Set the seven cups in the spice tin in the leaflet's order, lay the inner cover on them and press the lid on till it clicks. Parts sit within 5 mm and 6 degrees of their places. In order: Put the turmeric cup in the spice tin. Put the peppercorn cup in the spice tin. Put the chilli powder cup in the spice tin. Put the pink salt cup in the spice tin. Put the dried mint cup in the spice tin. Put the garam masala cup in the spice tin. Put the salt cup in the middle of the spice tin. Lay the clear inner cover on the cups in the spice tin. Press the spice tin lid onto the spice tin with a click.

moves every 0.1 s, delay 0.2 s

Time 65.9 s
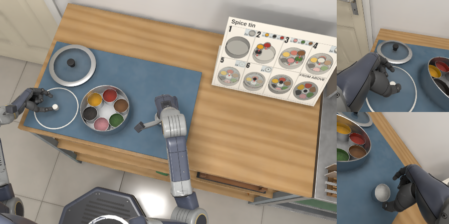C572 R496777338500600501480499598044t515506625i515587625m506543574r490540566l479539559e518759244 L389784351569572508512500401022t515479625i515427626m506457575r491460566l478461560e367779250

R500506500
R500514500
R500522500
R499526500
R499521499
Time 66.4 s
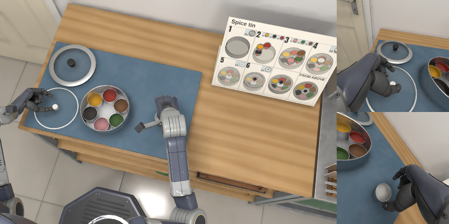C572 R496782338500600500480499598044t515506625i515587625m506543574r490540566l479539559e515761242 L389784351569572508512500401022t515479625i515427626m506457575r491460566l478461560e367779250

R500513499t500502500i500496500
R499507499t500510500i500488500
R500504499
R500502499t500509500i500495500
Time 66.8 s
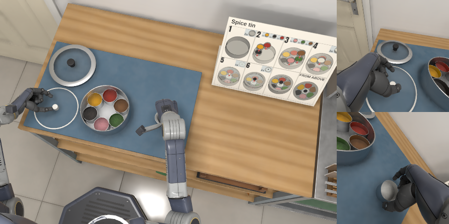C572 R496790338500600500480499598042t515507625i515585625m506543574r490540566l479539559e512764240 L389784351569572508512500401022t515479625i515427626m506457575r491460566l478461560e367779250

Rt500500499
Rt500504499i501492499m500500498r500500498l500501499
Rt501508499i502488499m500500497r500500497l501500497
R500499499t501509500m500500497
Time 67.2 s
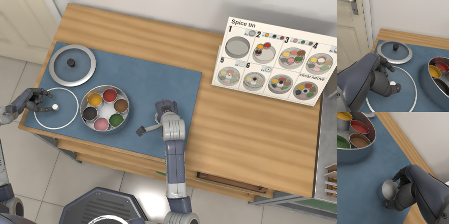C572 R496791338500600501480499598036t515511624i515580625m506543574r490540565l479539559e512764240 L389784351569572508512500401022t515479625i515427626m506457575r491460566l478461560e367779250

R499493499t501512499i501487498m500500497r500500497l501501497
R499485499m500500497r500500497l501500497
R499471499500505500500t500513499i500488499m500500497l500500498e511490509
R497461499500510500500m500500497r500500497l500500498e513487514
